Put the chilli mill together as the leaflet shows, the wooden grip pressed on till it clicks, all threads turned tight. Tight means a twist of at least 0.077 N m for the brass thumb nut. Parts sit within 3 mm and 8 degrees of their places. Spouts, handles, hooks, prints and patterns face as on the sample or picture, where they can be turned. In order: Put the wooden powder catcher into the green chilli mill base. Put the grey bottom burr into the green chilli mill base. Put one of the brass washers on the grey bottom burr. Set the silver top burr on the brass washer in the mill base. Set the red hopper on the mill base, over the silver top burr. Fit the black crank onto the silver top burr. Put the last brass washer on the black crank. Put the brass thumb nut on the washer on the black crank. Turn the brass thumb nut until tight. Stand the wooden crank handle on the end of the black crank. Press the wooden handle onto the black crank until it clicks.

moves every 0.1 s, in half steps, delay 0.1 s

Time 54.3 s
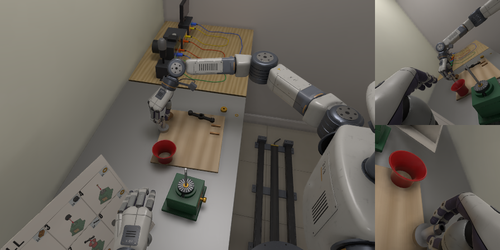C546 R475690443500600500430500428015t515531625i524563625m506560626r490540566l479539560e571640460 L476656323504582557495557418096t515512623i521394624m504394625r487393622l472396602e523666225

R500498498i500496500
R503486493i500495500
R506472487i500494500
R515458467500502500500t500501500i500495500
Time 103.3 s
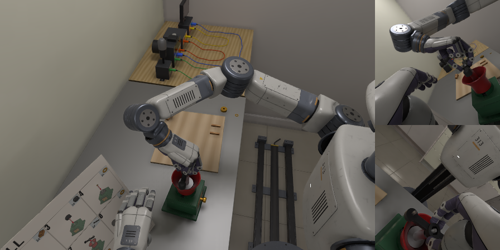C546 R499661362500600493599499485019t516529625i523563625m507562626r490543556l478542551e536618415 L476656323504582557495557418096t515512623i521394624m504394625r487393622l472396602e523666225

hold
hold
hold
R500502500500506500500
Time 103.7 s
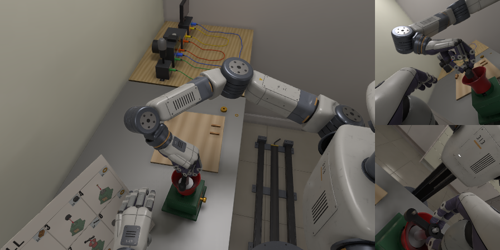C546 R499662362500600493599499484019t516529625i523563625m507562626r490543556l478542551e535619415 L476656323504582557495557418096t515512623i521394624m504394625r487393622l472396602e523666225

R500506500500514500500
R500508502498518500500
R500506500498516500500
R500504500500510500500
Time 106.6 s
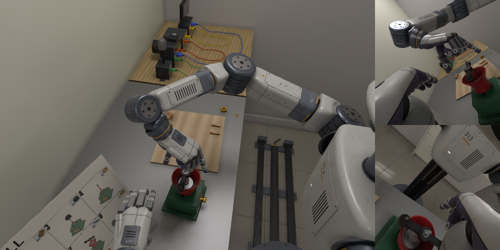C546 R499656362499600493596499473072t515488623i515606624m506544574r490540566l478539560e537616417 L476656323504582557495557418096t515512623i521394624m504394625r487393622l472396602e523666225

R521500539500510500500t500517499
R538504567500514500500t500515496i500487499e539498577
R550512589502518500500t500511490i500489491e557502596
R555522600502522500500t501511485i500487485e568510604
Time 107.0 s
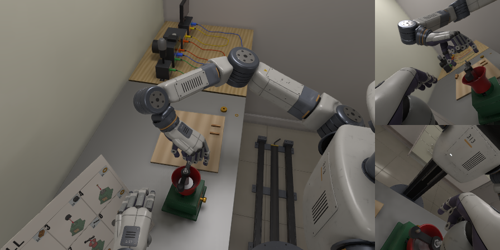C546 R504657371498600494594499466046t515506621i515591624m506544574r490540566l478539560e541616425 L476657323504582557495557418096t515512623i521394624m504394625r487393622l472396602e523666225

R555530600502524498500t501511487i501489485e574518599
R553536597502524498500t501513492i501490491e578520590
R553540597502522498500t501510497i501490496e583526583
R553544597502522500500t501504499i501494499e586526575
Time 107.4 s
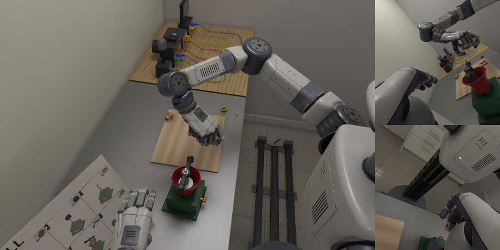C546 R517664394498600495586499449020t517523607i516573608m506544574r490540566l478539560e561621450 L476656323504582557495557418096t515512623i521394624m504394625r487393622l472396602e523666225

R553546597502522500500i501495500e586530567
R552546595502524498500t500499500e589528558
R552546593502522498500i500498500e590528550
R550546593502522498500t500501500e588528542
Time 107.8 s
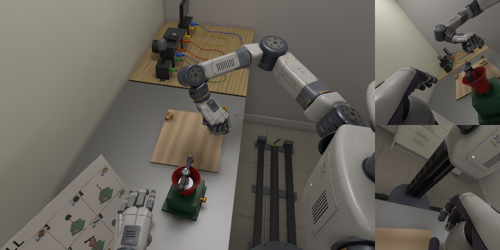C546 R528674414498600497576499435018t517523606i517568608m506544574r490540566l478539560e579626463 L476656323504582557495557418096t515512623i521394624m504394625r487393622l472396602e523666225

R552548595502522498500t500503499i500496499m500500499r500500499l501500499e589530536
R550548593504522499500t500503500i500499500m501500500r501500500l501500500e590530529
R550548593504522499500t500504499i501496499m500500499r500500499l501500499e585528522
R550548595502522498500t500501500i500501500m500500501r500501500l500500501e582526517
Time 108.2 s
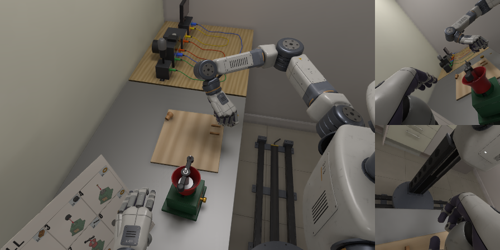C546 R537683431498600498567500425014t517526606i517566607m506543574r490540566l479539559e593631468 L476656323504582557495557418096t515512623i521394624m504394625r487393622l472396602e523666225

R550546593502522498500e577526511
R550546595502522498500t500499501e570520506
R552546595502522498500
R547540587502522500500r500499500
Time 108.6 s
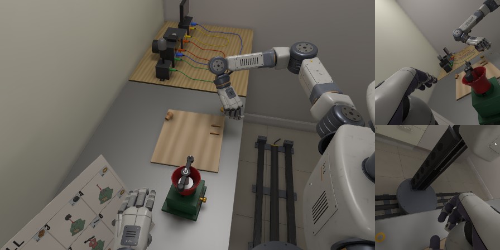C546 R549694453500600499552499415014t517527606i517567607m506543575r490541566l479539560e612637471 L476656323504582557495557418096t515512623i521394624m504394625r487393622l472396602e523666225

R539534573502518500500l500500499
R524522549502512500500
R512510522
R501502504502500500500
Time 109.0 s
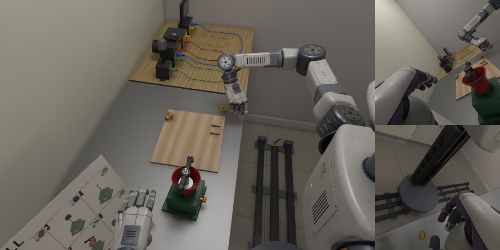C546 R555699464500600499544500410014t517526607i517567607m506543575r490540566l478539559e618639470 L476656323504582557495557418096t515512623i521394624m504394625r487393622l472396602e523666225

hold
hold
R501512504
R503526506
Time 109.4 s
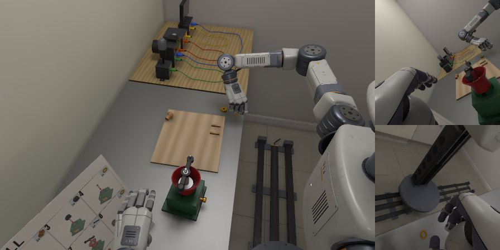C546 R555699464500600500544500410014t517526607i517567607m506543575r490540566l478539559e618639470 L476656323504582557495557418096t515512623i521394624m504394625r487393622l472396602e523666225

R503534506
R500532502
R500530500
R500526500
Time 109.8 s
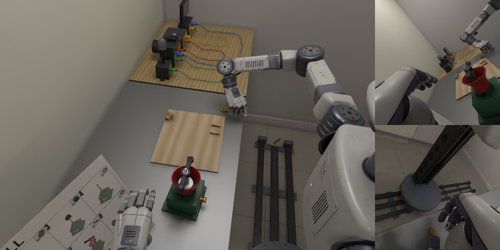C546 R555706465500600500544500410014t517526607i517567607m506543575r490540566l478539559e617640470 L476656323504582557495557418096t515512623i521394624m504394625r487393622l472396602e523666225

R500518500
hold
hold
Rt500505500i500496501
hold
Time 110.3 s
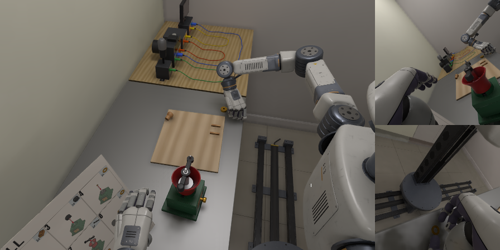C546 R555708465500600500544500410014t517526606i518567607m506543575r490540566l478539559e617640471 L476656323504582557495557418096t515512623i521394624m504394625r487393622l472396602e523666225

Ri500496501
Rt500502500i500496501
Ri500496500
Rt500502500i500495500
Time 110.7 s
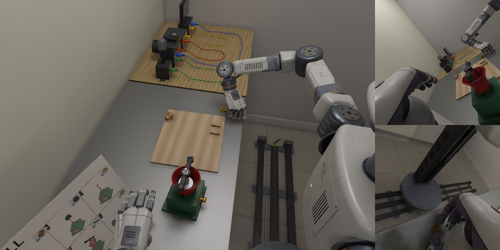C546 R555708465500600500544500410006t517532606i518562607m506543575r490540566l478539559e617640470 L476656323504582557495557418096t515512623i521394624m504394625r487393622l472396602e523666225

Rt500503500i500495500
Rt500503500
Rt500501500i500500501
Rt500501499i500498499m500500499r500501499
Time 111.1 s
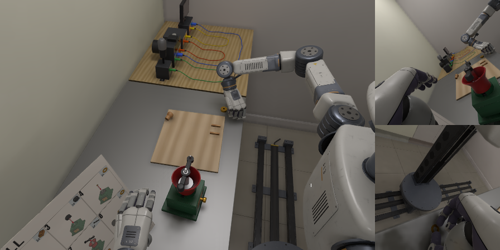C546 R555708465500600500544500410002t517533607i518558608m506543575r490540566l478539559e617640471 L476656323504582557495557418096t515512623i521394624m504394625r487393622l472396602e523666225

R500502502t501502498i501497498m500500497r500500497l501501497
R500498502
R500492502t501504498i501496499m500500497r500500497
R500486500m500500497r500500497l500500498
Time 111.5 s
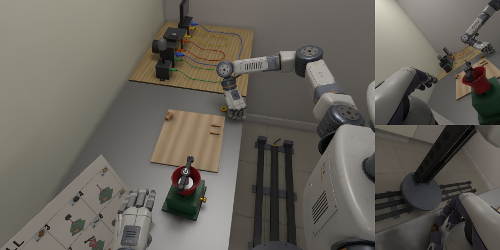C546 R555708465500600500544500410002t518533606i519558607m506544572r490540563l479540557e617640470 L476656323504582557495557418096t515512623i521394624m504394625r487393622l472396602e523666225

R500484498m500500497r500500497l500500498
Rm500500497r500500497l500500498
R500496500m500500497l500501498
hold
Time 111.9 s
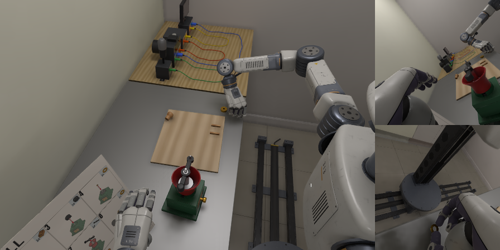C546 R555705465500600500544500410002t518534606i519558608m506544568r490540560l479540554e617640470 L476656323504582557495557418096t515512623i521394624m504394625r487393622l472396602e523666225

Rm500500497r500501499l500501498
hold
R497494496500502500500
R492486489500504500500m500501499r499501499
